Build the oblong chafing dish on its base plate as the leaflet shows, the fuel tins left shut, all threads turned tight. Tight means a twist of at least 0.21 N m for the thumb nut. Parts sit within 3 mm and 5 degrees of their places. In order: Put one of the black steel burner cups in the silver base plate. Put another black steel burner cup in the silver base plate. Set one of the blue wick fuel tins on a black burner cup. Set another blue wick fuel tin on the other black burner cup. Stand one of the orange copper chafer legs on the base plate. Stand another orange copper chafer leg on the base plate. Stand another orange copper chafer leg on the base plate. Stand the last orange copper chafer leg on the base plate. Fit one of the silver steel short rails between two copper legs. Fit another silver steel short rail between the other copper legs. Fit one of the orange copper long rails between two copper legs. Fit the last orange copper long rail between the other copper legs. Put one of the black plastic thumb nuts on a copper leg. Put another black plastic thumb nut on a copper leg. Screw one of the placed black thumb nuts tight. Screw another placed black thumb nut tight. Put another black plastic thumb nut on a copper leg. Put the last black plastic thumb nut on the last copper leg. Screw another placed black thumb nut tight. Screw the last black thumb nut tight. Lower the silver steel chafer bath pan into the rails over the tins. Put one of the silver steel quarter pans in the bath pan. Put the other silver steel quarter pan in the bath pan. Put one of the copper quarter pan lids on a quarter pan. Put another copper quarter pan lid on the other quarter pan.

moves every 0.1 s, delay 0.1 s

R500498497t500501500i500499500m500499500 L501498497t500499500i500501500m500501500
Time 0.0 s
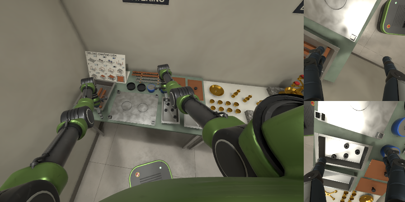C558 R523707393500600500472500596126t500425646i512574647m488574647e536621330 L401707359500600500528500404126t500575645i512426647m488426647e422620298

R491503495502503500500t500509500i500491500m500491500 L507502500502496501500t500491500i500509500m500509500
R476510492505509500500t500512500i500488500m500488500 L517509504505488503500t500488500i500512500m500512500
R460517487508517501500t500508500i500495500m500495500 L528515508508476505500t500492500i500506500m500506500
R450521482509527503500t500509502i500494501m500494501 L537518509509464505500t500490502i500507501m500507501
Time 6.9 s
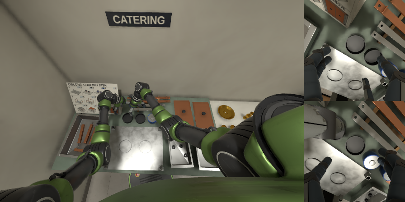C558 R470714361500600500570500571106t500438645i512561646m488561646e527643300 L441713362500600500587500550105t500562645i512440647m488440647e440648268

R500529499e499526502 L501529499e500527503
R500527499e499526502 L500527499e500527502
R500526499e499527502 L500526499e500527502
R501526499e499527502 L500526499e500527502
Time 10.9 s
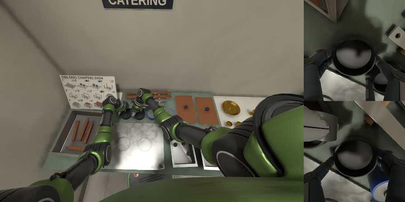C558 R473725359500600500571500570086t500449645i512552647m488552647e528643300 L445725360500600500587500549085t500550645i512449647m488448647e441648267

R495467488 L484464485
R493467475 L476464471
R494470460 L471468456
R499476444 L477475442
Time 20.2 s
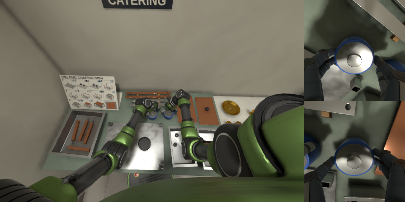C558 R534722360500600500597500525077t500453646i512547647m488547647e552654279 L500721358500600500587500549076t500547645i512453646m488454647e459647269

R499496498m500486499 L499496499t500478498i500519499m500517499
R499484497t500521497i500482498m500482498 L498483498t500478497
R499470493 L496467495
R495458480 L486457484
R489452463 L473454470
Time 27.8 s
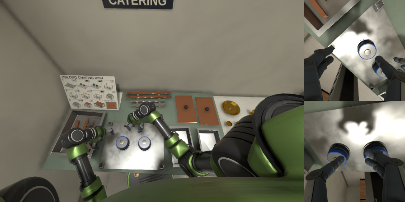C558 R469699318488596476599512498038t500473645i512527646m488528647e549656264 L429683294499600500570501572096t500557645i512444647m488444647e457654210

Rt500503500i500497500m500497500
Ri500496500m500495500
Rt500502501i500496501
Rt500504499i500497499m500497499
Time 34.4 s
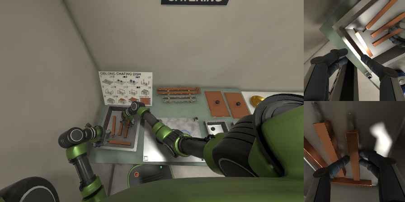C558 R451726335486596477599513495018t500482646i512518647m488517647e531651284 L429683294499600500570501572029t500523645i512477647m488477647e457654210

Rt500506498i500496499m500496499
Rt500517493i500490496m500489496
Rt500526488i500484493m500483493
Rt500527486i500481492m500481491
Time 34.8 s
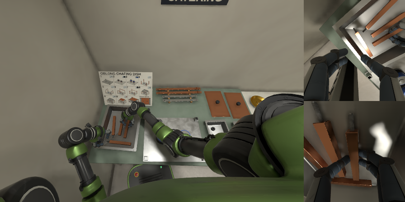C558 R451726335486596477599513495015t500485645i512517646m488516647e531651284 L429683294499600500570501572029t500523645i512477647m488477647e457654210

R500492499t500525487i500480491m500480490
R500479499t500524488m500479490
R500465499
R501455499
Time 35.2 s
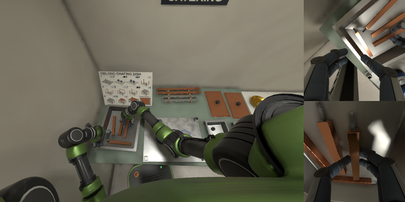C558 R451721335486596477599513495014t500485644i512517646m488516647e532651283 L429683294499600499570501572029t500523645i512477647m488477647e457654210

R501448500
R501443500
R501441500
R501443499
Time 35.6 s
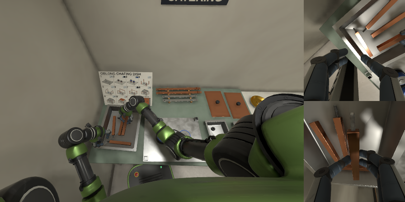C558 R451704335486596477599513495014t500486644i512517646m488516647e533652282 L429683294499600500570501572029t500523645i512477647m488477647e457654210

R501454499
R501471499
hold
hold
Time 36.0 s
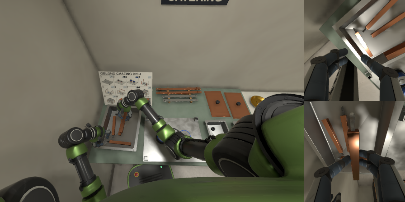C558 R451692335486596477599513495014t500486644i512517646m488516647e533652282 L429683294499600500570501572029t500523645i512477647m488477647e457654210

hold
hold
B499501499
Rt500523489m500478490 B495504490
B486511473
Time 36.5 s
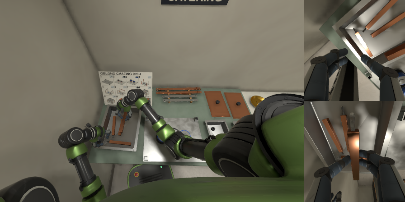C558 R451692335486596477599513495014t500485644i512517646m488516647e533652281 L429683294499600499570501572029t500523645i512477647m488477647e456654209

B477520455
B471525444
B469527441
B471525445
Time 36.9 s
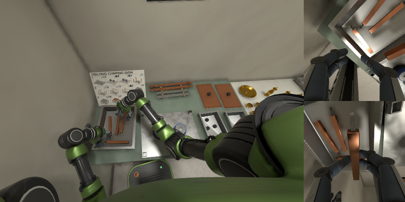C558 R451692335486596477599513495014t500485644i512517646m488516647e532652282 L429683294499600500570501572029t500523645i512477647m488477647e457654209

B477520455
B487512472
hold
hold
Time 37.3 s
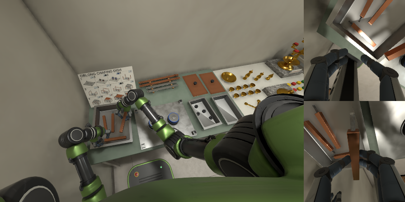C558 R452692336486596477599513495014t500485644i512517646m488516647e533652285 L429683295499600500570501572029t500523645i512477647m488477647e458654212

hold
hold
hold
hold
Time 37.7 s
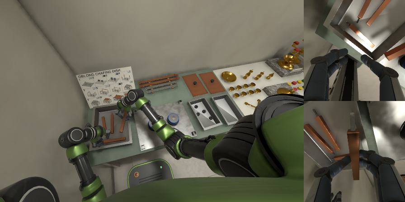C558 R451692335486596476599513495014t500485644i512517646m488516647e532652281 L429683294499600499570501572029t500523645i512477647m488477647e456654209

hold
Rt500522490i500479491
R501500501
hold
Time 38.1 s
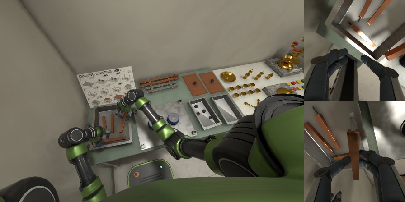C558 R451692335486596477599513495014t500485644i512517646m488516647e533652283 L429683295499600500570501572029t500523645i512477647m488477647e457654210

hold
hold
L493506511501503502500
L485514526502507504500
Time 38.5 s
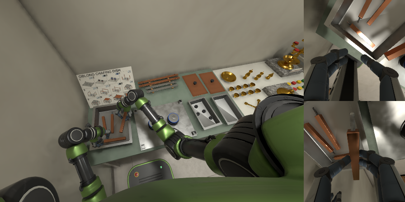C558 R451692335486596477599513495014t500485644i512517646m488516647e533652282 L429684295499600500570501571029t500523645i512477647m488477647e456654211

L475523543504514508500
L469529554506521511500
L465532561509525513500
L464533562510526513500
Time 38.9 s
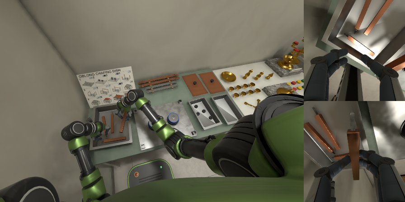C558 R451692335486596477599513495014t500485644i512517646m488516647e533652282 L419692311489599506583506556029t500523645i512477647m488477647e450656223

L467529556509522511500
L472524547507517509500
L482516531
L491508516502505503500
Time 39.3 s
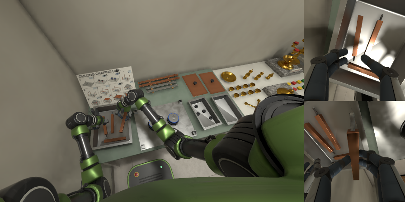C558 R452692335486596477599513495014t500485644i512517646m488516647e533652282 L409701326481597516591511539029t500523645i512477647m488477647e443656235

Ri500479490m500477489
hold
hold
hold
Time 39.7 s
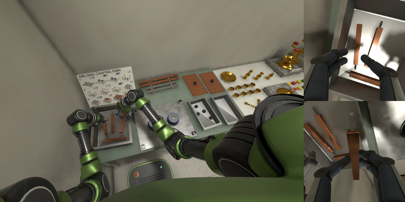C558 R451692335486596477599513495014t500485644i512516646m488516646e533652282 L407702329480596518592512537029t500523645i512477647m488477647e443656236

hold
L501514500
L502528500
L502543499
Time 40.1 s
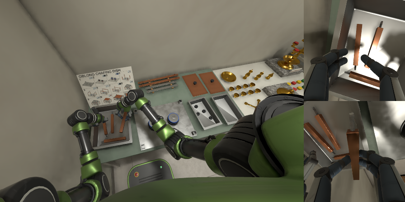C558 R451692335486596477599513495014t500485644i512516646m488516646e533652282 L408707329480596518592512537029t500523645i512477647m488477647e443656236

L502550499
L501547499
L501539499
L501528499
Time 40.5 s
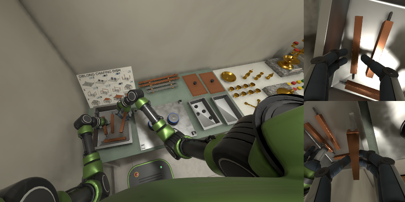C558 R451692335486596477599513495014t500485644i512516646m488516646e533652282 L408721329480596518592512537029t500523645i512477647m488477647e443656236

L501519499
L501510499
hold
Rt500521491
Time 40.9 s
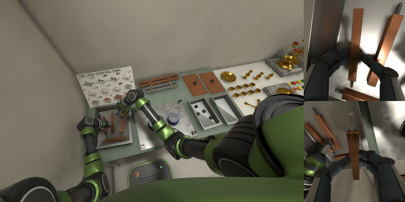C558 R451692335486596477599513495014t500485644i512516646m488516646e533652282 L408726329480596518592512537029t500523645i512477647m488477647e442656237

hold
hold
hold
hold
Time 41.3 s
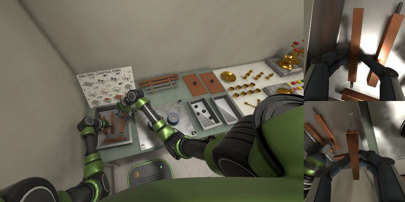C558 R451692335486596477599513495014t500485645i512516646m488515646e533652282 L408726329480596518592512537029t500523645i512477647m488477647e442656237

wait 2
Lt500492500i500506500m500506500
L501499499t500490500
Lt500495500i500506500m500506500
Li500506500m500506500
Lt500495498i500505498m500505498
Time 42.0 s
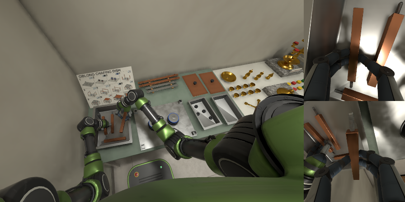C558 R451692335486596477599513495014t500485645i512516646m488515646e533652282 L408726329480596518592512537018t500517646i512482647m488483647e442656236

Lt500484493i500511495m500511495
Lt500475487i500517492m500516492
Lt500474487i500518492m500518492
L501489499i500519492
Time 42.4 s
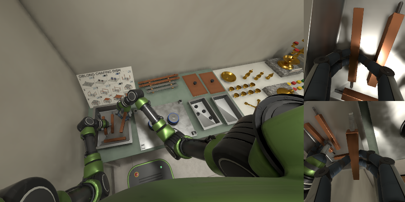C558 R452692335486596477599513495014t500485645i512516646m488515646e533652282 L408726329480596518592512537014t500515644i512483646m488484646e442656236

L501473499i500520492m500519492
L501458499
L501449499
L501455499
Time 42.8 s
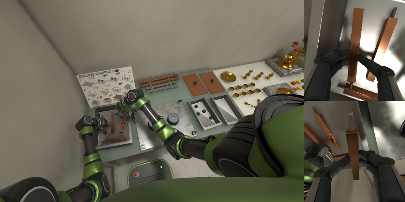C558 R452692335486596477599513495014t500485645i512516646m488515646e533652282 L408718329480596518592512537014t500515644i512483646m488484646e443656235

L501470499
hold
hold
hold
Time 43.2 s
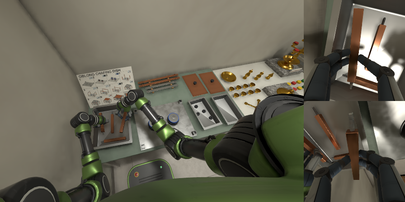C558 R452692335486596477599513495014t500485645i512516646m488515646e533652282 L408708329480596518592512537014t500515644i512483646m488484646e443656235

hold
R519498507505499500500 L512488503501497495500
R538498516511498500500 L523477508501493488500
R559497524520497499500 L537466513501486475500
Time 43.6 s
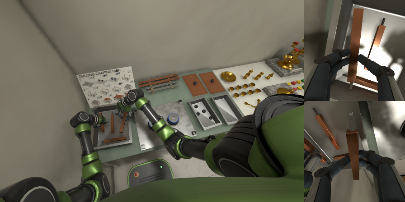C558 R456692337487597481599513496014t500484645i512516646m488515646e536652281 L411706330484597518591507540014t500515644i512483646m488484646e443656236

R571496529527496499500 L545460517500481462500
R575494530532495499500 L549459519496478453500
R574492529533494499500 L549461520493479448500
R572491529534494499500 L548464522488480446500
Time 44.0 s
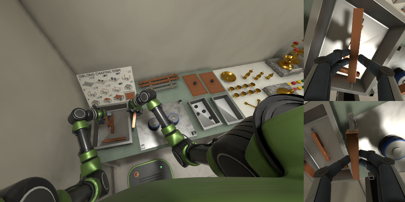C558 R478691348486598512599513506014t500484645i512516646m488515646e546656269 L426694336525595517575470559014t500515644i512483646m488484646e440656241

R573490529534495500500 L548468524483482446500
R576490531534495500500 L550472526478483447500
R580490533535496500500 L552476528474484450500
R584492535536496500500 L552482529471484455500
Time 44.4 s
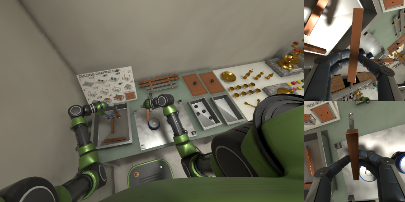C558 R499688359483589542598511515014t500484645i512516646m488515646e554656256 L441685344568572511540450577014t500514644i512483646m488484646e436654248

R587495535537496501500 L549490530469484462500
R589500536538496501500 L542499529469483470500
R590505536538496501500i500480491m500477488 L534508528469483477500
R590509537537496501500 L525517526472484483500
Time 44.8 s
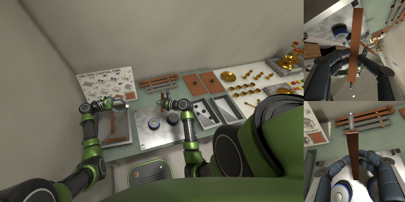C558 R529687374477561576597505525014t500484645i512516646m488515646e551656250 L458681355592537507503473596014t500514644i512483646m488484646e436653254

R589513536535496501500 L518524523475485488500
R582514533529497501500 L511527519481488491500
R570513528522498501500 L505526515487490493500
R547508518 L502518509
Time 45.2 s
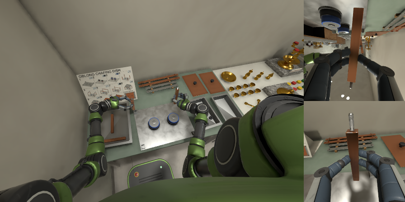C558 R556691386472532591595499530014t500484645i512516646m488515646e554656263 L462689362595527513487497599014t500514644i512483646m488484646e437651258

R524504509507500500500 L500509503496497498500
R508500502 L499502500
hold
hold
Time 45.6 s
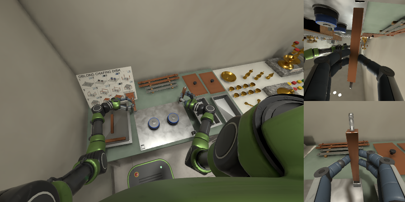C558 R562692388472526592595497530014t500484645i512516646m488515646e556656267 L462692363596526515485501599014t500514644i512483646m488484646e436651259

hold
hold
Lt500477489i500521491
R500499498
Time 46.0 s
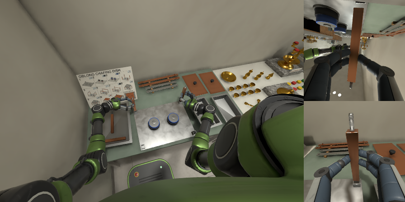C558 R562692389472526592595497530014t500484645i512516646m488515646e556656267 L462692364595526515484501599014t500514644i512483646m488484646e436651259

L499499499
hold
hold
hold
R500507499501498501500 L500508498501500499500
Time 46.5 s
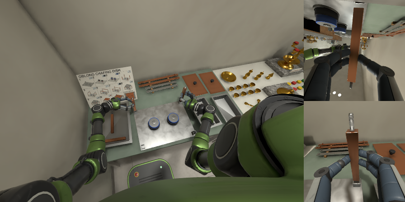C558 R562692388472526592595497530014t500484645i512516646m488515646e556656267 L462692364595526515484501599014t500515644i512483646m488484646e436651259

R501515500502495501500 L499516498501501498500
R501517500 L499518498
R501513500 L499514499
R500510499 L500510499
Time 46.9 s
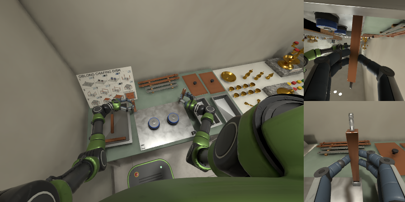C558 R562698389468524591594497534014t500484645i512516646m488515646e558656271 L462697363596524514485501599014t500515644i512483646m488484646e435650262

R500508498 L500509499
L500506498
R500502499
hold
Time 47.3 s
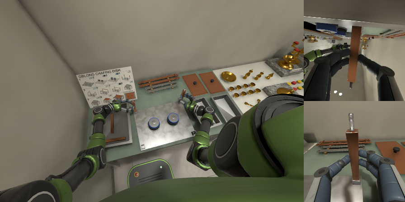C558 R562700389468524591594497534014t500484645i512516646m488515646e559655272 L462700363596524514485501599014t500515644i512483646m488484646e435649263

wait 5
R499498498
L499499498
hold
hold
hold
R500504498 L500504499
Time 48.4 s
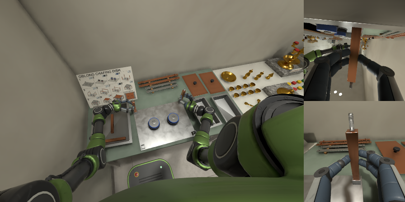C558 R562700389468524591594497534014t500484645i512516646m488515646e559655271 L462700363596524514485501599014t500515644i512483646m488484646e435649263

R500509498 L500509499
R500512499 L500512499
R500511499 L500512499
R499509499 L500510499
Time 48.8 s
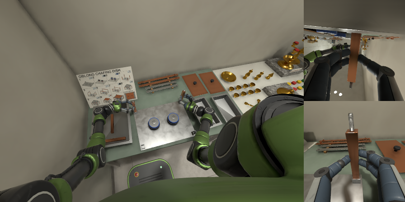C558 R562703389468524591594497534014t500484645i512516646m488515646e559655273 L462703363596524514485501599014t500515644i512483646m488484646e434648266

R499507499 L500507498
hold
hold
hold
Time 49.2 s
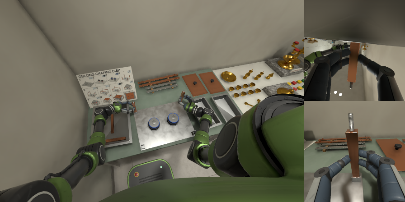C558 R562705389468524592594497534014t500484645i512516646m488515646e560655274 L462705363596524514485500599014t500515644i512483646m488484646e434648267

L499501499
hold
hold
hold
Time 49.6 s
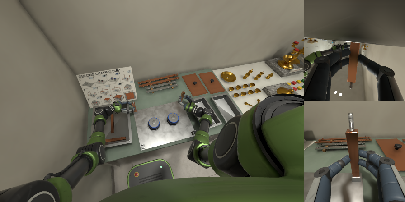C558 R562705389468524592594497534014t500484645i512516646m488515646e560655274 L462705364596524514485501599014t500515644i512483646m488484646e433647268

Rt500512496i500490496m500488495 Lt500488496i500511496m500510497
Rt500500499i500499500m500499500 Lt500500501i500501500m500501500
Rt500498500i500501500m500501500 Lt500501500i500499500m500499500
Rt500497500i500503500m500502500 Lt500502499i500497500m500497500
R500500499t500497500i500504500m500503500 Lt500503499i500496500m500496500
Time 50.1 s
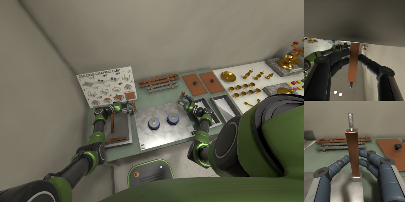C558 R562705389468524591594497534018t500482645i512517646m488516646e560655274 L462705364596524514485501599018t500517645i512482647m488482647e433647268

Rt500494500i500506500m500506500 Lt500503500i500496500m500496500
Ri500504500m500506500 Lt500503500m500498500
Lt500503501m500499500
Ri500501500 Lt500503501m500499500
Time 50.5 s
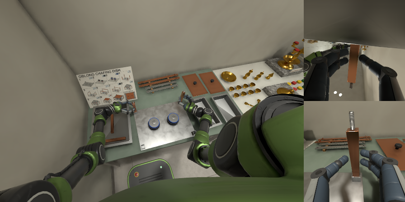C558 R562705389468524591594497534029t500476645i512522646m488522646e560655274 L462705363596524514485501599025t500520645i512478647m488479647e433647267

hold
R502496492 L493496498t500502500
R505489480 L480489497
R506486474 L471484495501504503500
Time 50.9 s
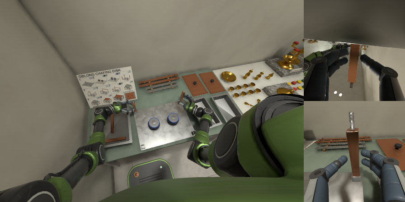C558 R562704386468524591594497534031t500475645i512523646m488523646e559655272 L460704363596524514485501599028t500523645i512478647m488478647e433648266

R505487478 L467482494501511508500
R502492486 L468484494504521515500
R501496494 L469488494507530522500
L470491492512537527500
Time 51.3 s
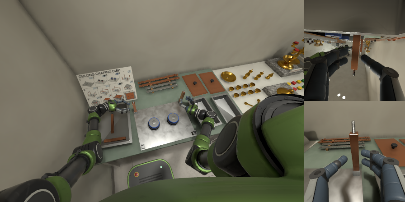C558 R564701382468524591594497534031t500475645i512523646m488523646e557656268 L451700362594534501499497600028t500523645i512478647m488478647e428644273

L469493489516539530500
L468495485519540530500
L467497481522539531500
L466499478523539530500
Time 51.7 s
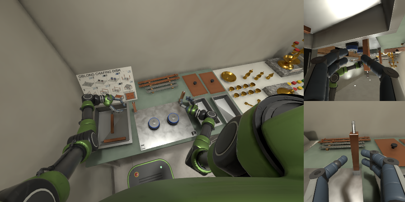C558 R564701381468524591594497534031t500475645i512523646m488523646e557656266 L441699356572565474543488589028t500523645i512477647m488478647e425639279

L466501477523538530500
L468503477523539529500
L470504478524540528500
L471504478523538523500
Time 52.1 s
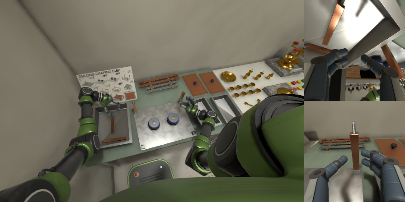C558 R564701381468524591594497534031t500475645i512523646m488523646e557656267 L429701349532590471580490559028t500523645i512477647m488478647e429643273

L471504478521535518500
L476503482516527512500
L485502488510517506500
hold
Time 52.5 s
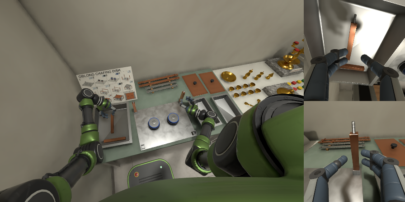C558 R564701381468524591594497534031t500475645i512523646m488523646e557656267 L420702343504599486597499525028t500523645i512477647m488478647e431648265

hold
hold
hold
L501514499
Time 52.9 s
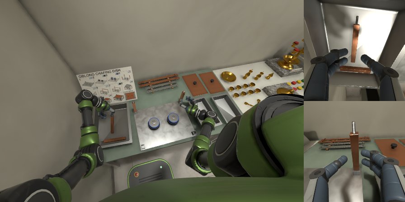C558 R564701381468524591594497534031t500475645i512523646m488523646e557656267 L419702343503599489598500520028t500523645i512477647m488478647e432648265

L501529500
L501544500
L500550500
L500547499
